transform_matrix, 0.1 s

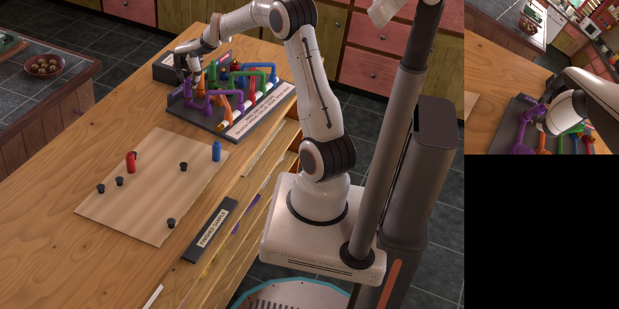R 575 -473 120, 0 -1 -100, 87 -50 0, 16, tips 23 40 176, 23 91 177, 10 63 99, -14 59 88, -30 57 80. Base. Camera 84 1125 1234, 15 -74 -65, -97 -23 5
matrix: 0.496 0.868 -0.001 0.575 0.868 -0.496 -0.008 -0.473 -0.008 0.003 -1.000 0.120; gripper: 0.016; thumb: 0.023 0.040 0.176; index: 0.023 0.091 0.177; middle: 0.010 0.063 0.099; ring: -0.014 0.059 0.088; little: -0.030 0.057 0.080
base: 0.000 0.000 0.000

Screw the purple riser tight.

matrix: 0.496 0.868 -0.002 0.575 0.868 -0.496 -0.008 -0.474 -0.008 0.003 -1.000 0.120; gripper: 0.009; thumb: 0.005 0.046 0.176; index: 0.040 0.085 0.177; middle: 0.009 0.063 0.099; ring: -0.014 0.059 0.089
